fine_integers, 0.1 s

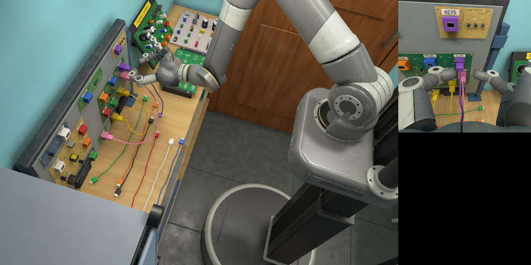R 717 -103 1101, 97 -4 -26, -4 -100 -1, 32, tips 0 -29 158, 30 124 158, 0 27 160, -30 124 157. Base. Camera 342 651 1946, 8 -56 -83, -95 -31 11
71678,-10262,110142,24764,-615,19014,3219,0,-2884,15763,3034,12395,15774,0,2665,16010,-3034,12438,15696,0,0,0

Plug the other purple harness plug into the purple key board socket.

68337,-12595,109781,25920,-1664,16850,3209,0,-2841,15763,3034,12433,15759,0,2645,16009,-3034,12429,15709,5,0,0
